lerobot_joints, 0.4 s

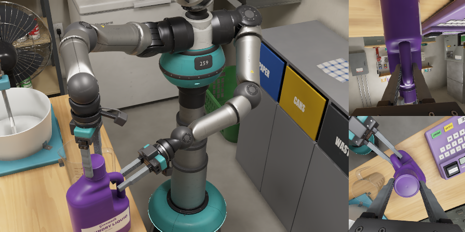R joints -43 124 36 63 -63 91 -62, 426 -455 1161, 1 0 -100, 84 -54 0, 57. L joints 63 -16 -88 61 -155 8 -142, 413 -395 1055, 30 -94 -19, 95 30 0, 24. Torso joints 314. Camera 1237 -559 1933, -73 29 -61, 36 93 1
{"right_j1.pos": -42.9, "right_j2.pos": 124.5, "right_j3.pos": 36.4, "right_j4.pos": 62.9, "right_j5.pos": -62.8, "right_j6.pos": 90.8, "right_j7.pos": -61.5, "right_grip.pos": 71, "left_j1.pos": 62.8, "left_j2.pos": -15.7, "left_j3.pos": -88.0, "left_j4.pos": 61.4, "left_j5.pos": -155.1, "left_j6.pos": 8.5, "left_j7.pos": -141.7, "left_grip.pos": 30, "t1.pos": 313.6}

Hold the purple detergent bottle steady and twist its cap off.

{"right_j1.pos": -46.2, "right_j2.pos": 123.5, "right_j3.pos": 42.9, "right_j4.pos": 61.5, "right_j5.pos": -66.4, "right_j6.pos": 94.1, "right_j7.pos": -109.9, "right_grip.pos": 58, "left_j1.pos": 63.1, "left_j2.pos": -15.7, "left_j3.pos": -88.6, "left_j4.pos": 61.1, "left_j5.pos": -154.8, "left_j6.pos": 7.9, "left_j7.pos": -141.7, "left_grip.pos": 0, "t1.pos": 314.6}
